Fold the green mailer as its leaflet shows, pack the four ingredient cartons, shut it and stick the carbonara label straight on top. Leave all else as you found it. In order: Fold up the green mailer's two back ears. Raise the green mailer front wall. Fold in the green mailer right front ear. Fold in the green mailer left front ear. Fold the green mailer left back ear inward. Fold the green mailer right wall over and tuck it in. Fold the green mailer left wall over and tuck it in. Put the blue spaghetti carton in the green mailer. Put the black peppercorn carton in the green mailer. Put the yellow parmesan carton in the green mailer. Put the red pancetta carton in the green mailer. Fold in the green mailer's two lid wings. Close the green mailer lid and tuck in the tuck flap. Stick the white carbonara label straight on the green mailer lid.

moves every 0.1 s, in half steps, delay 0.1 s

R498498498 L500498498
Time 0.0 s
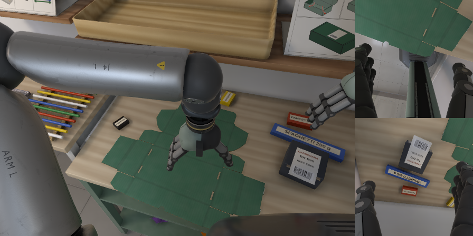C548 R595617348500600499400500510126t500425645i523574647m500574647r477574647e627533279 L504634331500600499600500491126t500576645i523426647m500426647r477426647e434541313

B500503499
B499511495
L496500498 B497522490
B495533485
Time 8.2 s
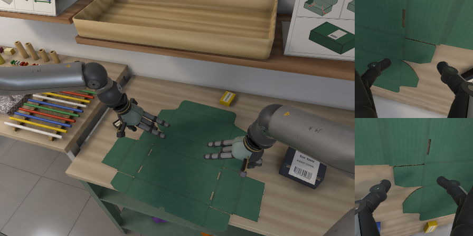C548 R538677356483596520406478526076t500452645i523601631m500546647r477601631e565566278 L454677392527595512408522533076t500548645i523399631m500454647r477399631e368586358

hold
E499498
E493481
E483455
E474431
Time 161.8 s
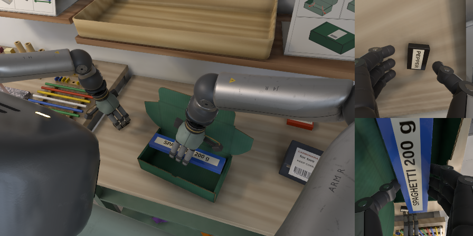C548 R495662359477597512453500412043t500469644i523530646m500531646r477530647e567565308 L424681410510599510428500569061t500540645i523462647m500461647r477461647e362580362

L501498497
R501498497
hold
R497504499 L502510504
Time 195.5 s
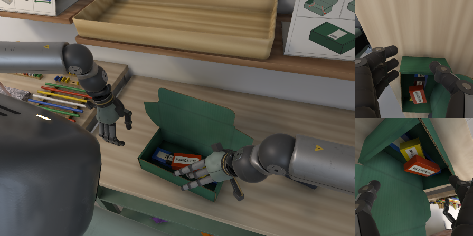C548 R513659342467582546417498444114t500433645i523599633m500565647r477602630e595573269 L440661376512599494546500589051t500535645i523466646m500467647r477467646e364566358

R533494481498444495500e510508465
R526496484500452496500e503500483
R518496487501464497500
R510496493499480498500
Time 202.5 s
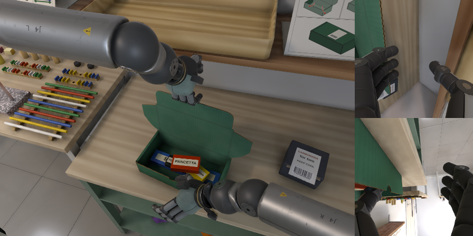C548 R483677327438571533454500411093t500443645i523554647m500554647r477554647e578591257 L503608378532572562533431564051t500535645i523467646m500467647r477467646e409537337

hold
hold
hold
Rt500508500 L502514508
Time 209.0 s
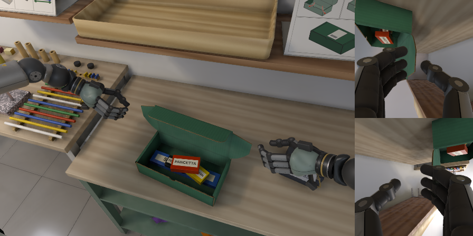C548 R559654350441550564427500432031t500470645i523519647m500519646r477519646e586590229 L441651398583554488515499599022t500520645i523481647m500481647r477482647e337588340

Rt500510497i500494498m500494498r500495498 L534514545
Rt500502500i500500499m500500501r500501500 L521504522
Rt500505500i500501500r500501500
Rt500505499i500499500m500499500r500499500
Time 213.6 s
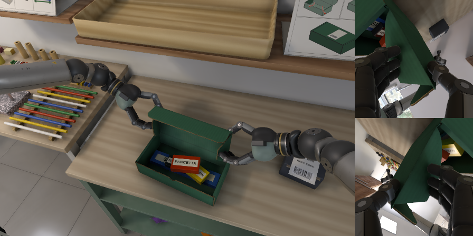C548 R528651353423550539494556417045t500468645i523530647m500530646r477532647e580582249 L469651383577550460564444553044t500532645i523470647m500470647r477468647e361584354

R474514457516500492500t500501500r500496500e515520460 L482516455515498491500
R475524459522500489500e514522461 L482526459520500487500r500503500
R478530464523500488500e511520468 L484530463523500488500t500499499r500503499e460530480
R483534468523498488500r500497500e510526470 L484532470523502488500e463534483
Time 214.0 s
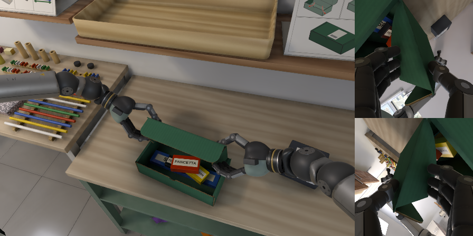C548 R523654346426549546498567426046t500467645i523530647m500530646r477530647e583584240 L466655374580549467559433545045t500533645i523470647m500470647r477470647e352586350

R490536469523496488500t500503500e508530474 L481534477526506489500
R502534473527484483500t500504500e505520485 L477532486530516488500
R513530476529474478500e501514494 L475528497533524489500t500497500e497518499
R512520485518482484500t500506499e502510496 L482516502522518494500t500496500
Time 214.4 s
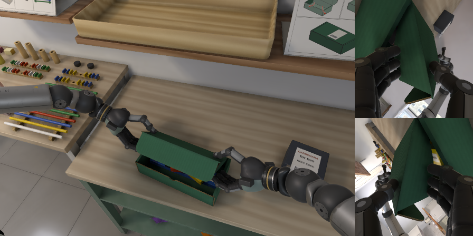C548 R522661340428548550512580441047t500466645i523530647m500530646r477529647e585589235 L461662370582549470556421524047t500534645i523470647m500470647r477470646e346590346

Rr500498499 L493504500508506498500i500502500m500502500
Rt500506499r500499499 Lt500494499i500504499m500504499r500503500
Rt500506499 L500498496t500496499i500503499m500503499r500502500
Rt500507499 Li500503499m500503499r500503500
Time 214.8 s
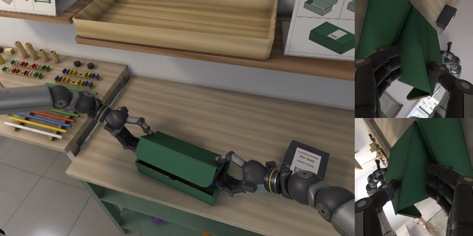C548 R523663339428549548519582446046t500466645i523530647m500530646r477529646e585590234 L460664371582549469555418516043t500532645i523472646m500472647r477471646e345592346

R501498497 Li500501500
Rr500499500 L490490504t500499500i500499501m500499501r500501500
L475476513501498502500t500505500i500493501m500493501r500495500
Rt500506498r500499500 L469464519499492510500t500511500i500486500m500486500r500488500
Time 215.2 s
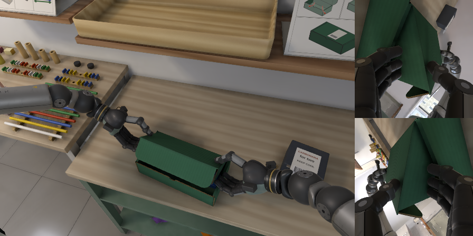C548 R523663339428549548519582446044t500468645i523530647m500530646r477529646e585590234 L458663371581549469556418516041t500531645i523473646m500473646r477472647e345592346

Rr500499500 L477458512496480521500t500513500i500485500m500485500r500486500
Rr500499500 L489454505496472528500
Rr500499500 L497452499495470531500
Rr500501500 L503452493494470532500
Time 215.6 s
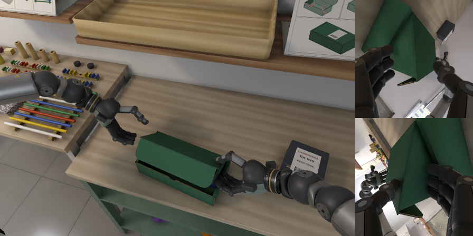C548 R523663339428549548519582446044t500469645i523530647m500530646r477530646e585590234 L454654374577561480564429528066t500542645i523459647m500458647r477459647e340588342

Rt500505499r500501500 L508454490495470531500t500502500
Rr500501500 L514458484496470531500
Rr500499500 L520462476494470532500
Rr500499500 L526472470494470532500e555442525
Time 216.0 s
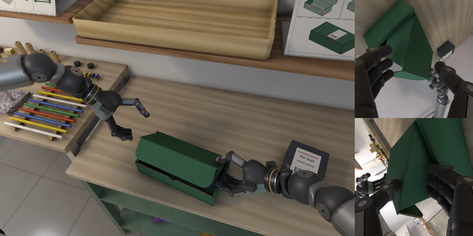C548 R523663339428549548519582445044t500469645i523530647m500530646r477530646e585590234 L456645373563577493571446546069t500544645i523457647m500457647r477458647e342581342

L530484465496468531500
L530494461496468531500
L532500460494470532500
L533504461494470532500
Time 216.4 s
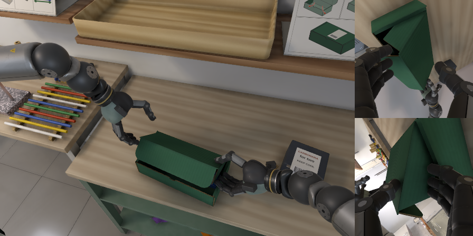C548 R523663339428549548519582445044t500469645i523530647m500530646r477530646e585590234 L463643365541591503568467566070t500544645i523457647m500457647r477458647e360566349

L534506463495470531500
L535508465495470531500
L536508466493470530500
L538512470493470530500e624470499
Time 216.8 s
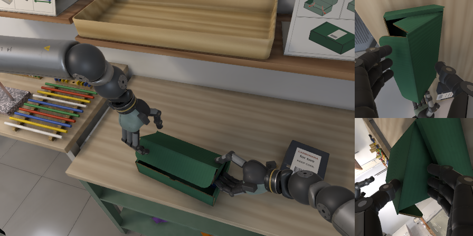C548 R523663339428549548519582445044t500469645i523530647m500530646r477530646e585590234 L469644358521598506558483579070t500544645i523457647m500457647r477458647e378558351

Rt500504500 L542516469495472526500e625474489
L547518469497480518500e609476482
L548518471498492508500e584486484
L534514479499498503500
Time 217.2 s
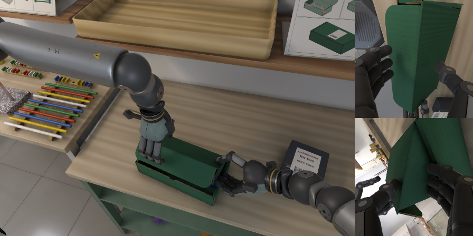C548 R523663339428549548519582446044t500468645i523530647m500530646r477530646e585590234 L478648352503600505546495589070t500544645i523457647m500457647r477458647e403552350

L514506489
Rt500505499r500499501
hold
hold
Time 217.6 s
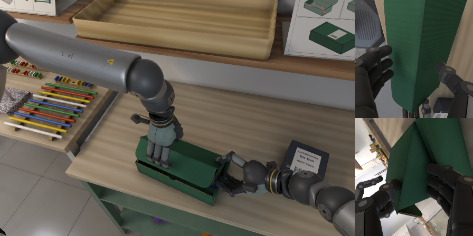C548 R523663339428549548519582445044t500468645i523530647m500530646r477530647e585590234 L482649350502600505545495589070t500544645i523457647m500457647r477458647e410552348

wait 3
Rr500500499 L496500500
hold
Rt500504498
L496498498
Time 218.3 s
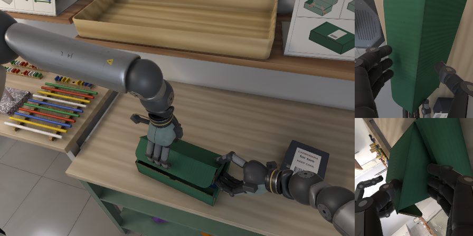C548 R523663339428549548519582445044t500468645i523530647m500530646r477530647e585590234 L482650351502600505545495589070t500544645i523457647m500457647r477458647e410552348

L496502498
L498524501
Rr500499500 L499546503t500498500i500502500m500502500r500502500
L498542501502500499500t500495500i500505500m500505500r500505500
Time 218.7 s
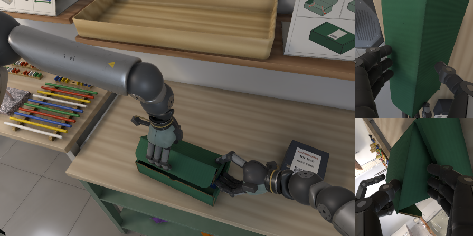C548 R523663339428549548519582446044t500468644i523530647m500530646r477530646e585590234 L482653351502600505545495589070t500544645i523457647m500457647r477458647e410553349

R501498497t500504500 L498526501505500497500t500491500i500501500m500509500r500501500
R517490490 L499514498510500494500t500500501i500499500m500511500r500499500
R536480482 L496514498515500491500t500496500i500503500m500502500r500503500
R555468475t500498501 L496514498520500490500t500496500
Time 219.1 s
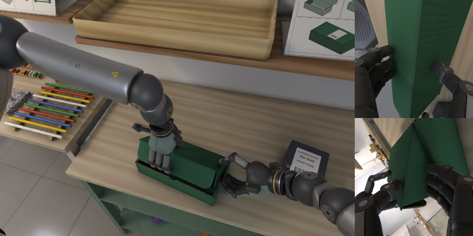C548 R526662337428549548519582446041t500472644i523530647m500530646r477530647e585590232 L482658351505599510545488588061t500541645i523459647m500462647r477459646e411556351

R562462471499500503500t500500501i500498500m500499500r500498500e504502453 L498514501520500490500
R545472477497504511500t500504501i500495500m500495500r500495500 L498512501520500490500t500494500i500504500m500502500r500504500
R522488486493508523500t500504500m500492500 L498512501520498490500i500505500m500504500r500504500
R514496492491514536500t500505500i500495500m500495500r500495500 L498512501519500488500t500496500m500505500r500504500
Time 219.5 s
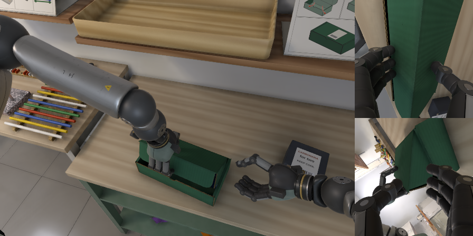C548 R537656332425544550510582443035t500474645i523526647m500527646r477526646e586591222 L482661351513595527543470585056t500536645i523463647m500463647r477463646e411556351

R517498490489518544500t500505500i500495500m500495500r500495500 L498512501519500488500t500496500i500504500m500505500r500505500
R519498489489520547500i500495500m500496500r500495500 L496514498520500490500t500495500i500504500m500505500
R520498487490520548500t500503500i500499500m500498500r500499500 L494518494520500490500i500504500r500504500e526502493
R519500489492520547500t500508497i500496499m500495499r500496499 L494518494518500491500t500495500
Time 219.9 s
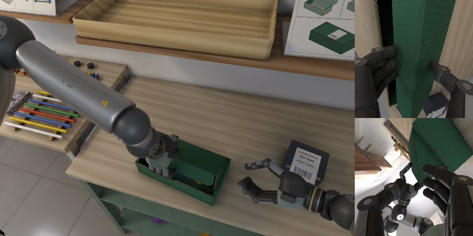C548 R541655330422525557479576438026t500478645i523522647m500522646r477522646e586598217 L482663351520590539541457580050t500534645i523466647m500467647r477467647e413557351

R519500489489520547500t500501500i500498500m500499500r500499500 L493520493518500491500
R518500491489520547500t500504499m500498500r500498500 L492528491523498488500
R518502491490520548500t500497501m500500501 L491532489527498486500t500496499m500502500
R518502491490520548500 L495520491518500491500
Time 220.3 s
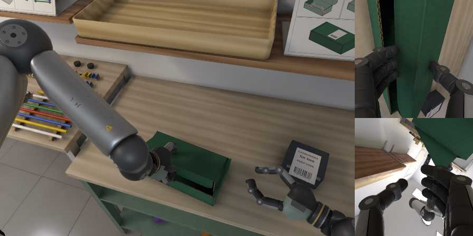C548 R546655328426503568446557438021t500481644i523520646m500520646r477520646e585607212 L481667350526581553536441572048t500534645i523468647m500468647r477468647e421558349

R516502492490520548500 L495510496t500495499r500502500
R516504495489520547500 Lm500499500
R516506495489520547500 Lm500498500
R517504494490522548500
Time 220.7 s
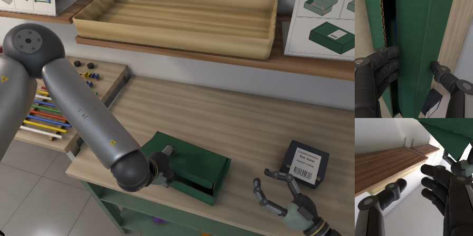C548 R550656326440485578421528445023t500479645i523520647m500520647r477520646e583615209 L481668349528577557535437569046t500535645i523471646m500471646r477469647e427560347

R517504494490520548500
R516504495489520547500e492524498
R516504495489520547500e493522500
R516504495489520547500
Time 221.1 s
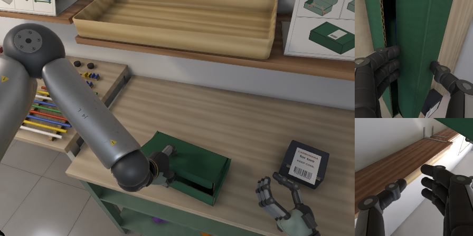C548 R555657325461474588410493458023t500479645i523520647m500520647r477519646e581621207 L481668349528578557535437569046t500535645i523471646m500471646r477469647e427559347

R516504495489520547500
R517502497490520548500
R515504498489520547500
R515504498489520547500
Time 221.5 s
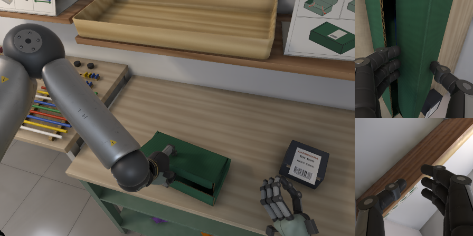C548 R560658324484472595413458473023t500479645i523520647m500520647r477519646e580625205 L481668349528577557535437569046t500535645i523471646m500471646r477469647e427560347

R515502498489520547500
R514502496489520547500
R516502495489520547500
R517502497489520547500
